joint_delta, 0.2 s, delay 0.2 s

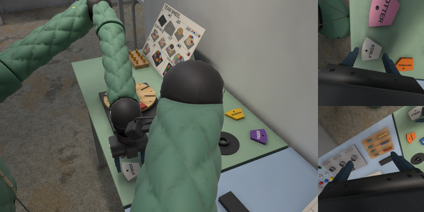R joints 119 58 -91 119 -65 103 -110, 598 -268 287, 0 0 -100, 11 99 0, 110. L joints 113 33 -110 130 100 -73 6, 536 30 33, 0 0 -100, 100 6 0, 69. Torso joints 488. Base. Camera 474 -559 706, 21 77 -60, 97 -26 -1

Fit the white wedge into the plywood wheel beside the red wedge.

L486498491501480507511500 B500500500
